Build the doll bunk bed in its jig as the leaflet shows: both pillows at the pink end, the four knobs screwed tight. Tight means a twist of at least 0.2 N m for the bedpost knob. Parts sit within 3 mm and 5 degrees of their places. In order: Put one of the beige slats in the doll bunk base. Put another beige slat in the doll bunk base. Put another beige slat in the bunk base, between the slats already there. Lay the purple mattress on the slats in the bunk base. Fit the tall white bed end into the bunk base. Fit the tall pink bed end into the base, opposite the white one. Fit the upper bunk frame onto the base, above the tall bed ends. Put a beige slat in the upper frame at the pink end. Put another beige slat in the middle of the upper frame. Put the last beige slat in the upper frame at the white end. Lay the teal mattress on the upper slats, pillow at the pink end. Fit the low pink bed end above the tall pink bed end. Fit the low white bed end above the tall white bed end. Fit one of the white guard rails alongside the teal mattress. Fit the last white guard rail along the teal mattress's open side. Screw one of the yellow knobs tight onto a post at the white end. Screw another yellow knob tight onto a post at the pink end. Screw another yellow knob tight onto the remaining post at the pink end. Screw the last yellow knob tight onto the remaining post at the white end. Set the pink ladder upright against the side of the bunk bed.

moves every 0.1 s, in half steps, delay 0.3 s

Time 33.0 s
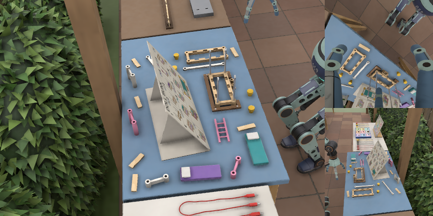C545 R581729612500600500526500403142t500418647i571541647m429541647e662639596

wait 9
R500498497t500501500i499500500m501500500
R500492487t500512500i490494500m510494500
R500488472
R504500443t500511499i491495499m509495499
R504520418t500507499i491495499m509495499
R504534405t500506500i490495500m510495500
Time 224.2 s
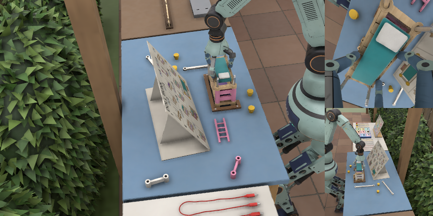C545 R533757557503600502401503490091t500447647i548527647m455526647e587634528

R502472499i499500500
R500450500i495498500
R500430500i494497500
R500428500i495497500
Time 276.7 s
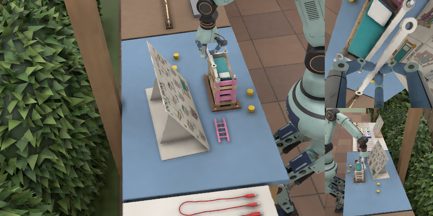C545 R527743559497600506401498486010t500482632i508506631m490506631e596630524

R529524479
R511520491
hold
hold
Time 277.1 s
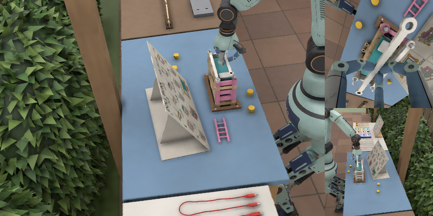C545 R541746549498600506400498492010t500482632i508506631m490506631e605628521

R504500515501500502500
R510502528502500503500
R512502531502500503500
R510502528502500503500
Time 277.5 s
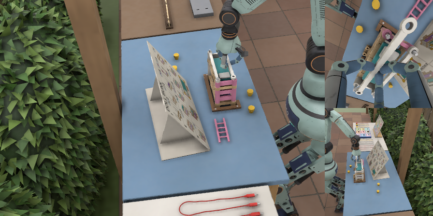C545 R541748548498600505400499493010t500482632i508506631m490506631e604628521

R504504517504500502500
R502506506
R500510500
R500514500
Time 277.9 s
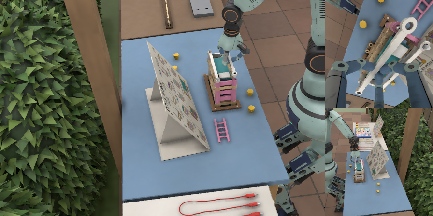C545 R544748555496600507400496493010t500482632i508506631m490506631e605628521

R500516500
R500514500
R500514500
R500512500
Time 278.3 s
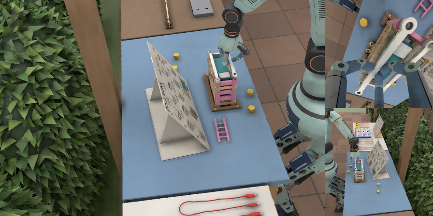C545 R544751555496600508400496492010t500482632i508506631m490506631e603629521

hold
hold
R500500500
hold
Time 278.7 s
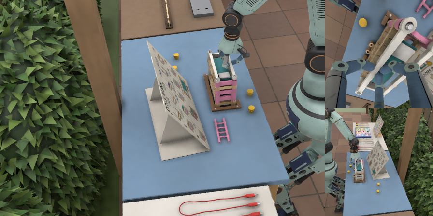C545 R544753555496600508400496492010t500482632i508506631m490506631e601629522

hold
R500506500
R500510500
hold
R500502500
hold
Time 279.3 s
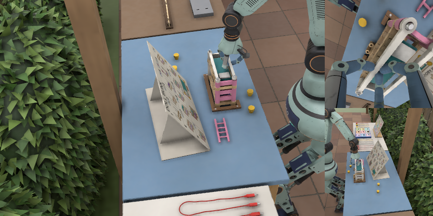C545 R544754555496600508400496493010t500482632i508506631m490506631e600629522

hold
Rt500504498i500497499m499498500
Rt500500501i499500500m501500500
Rt500498500i502501500m498501500
Rt500495500i504502500m496502500
Rt500493500i511505500m491504500
Rt500494500i511505501m491504501
Rt500500501i508503501m494503501
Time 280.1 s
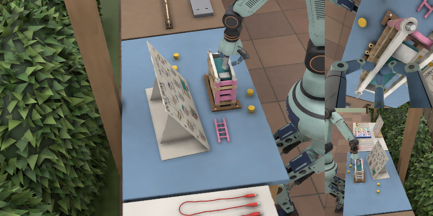C545 R544755555496600508400496492014t500480632i509507631m489507631e600629523

Rt500502500i504501501
Rm499501501
Rt500501500i501500501
hold
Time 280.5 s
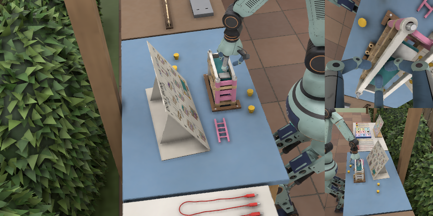C545 R544755555496600508400496493029t500476633i519511632m481511632e600629523

hold
R500498500
R500496500
R500488500
R500474500
R502458499
R502442499
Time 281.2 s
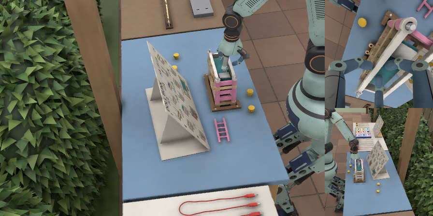C545 R544754555496600508400496492029t500477633i520511633m481511633e601629522

R500440500
R500454500
R500474500
hold
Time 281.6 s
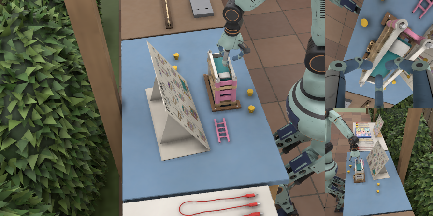C545 R544746555496600508400496492029t500477633i520511633m481511633e607628520

R500498500
hold
hold
Rt500498502i502501502m498501502
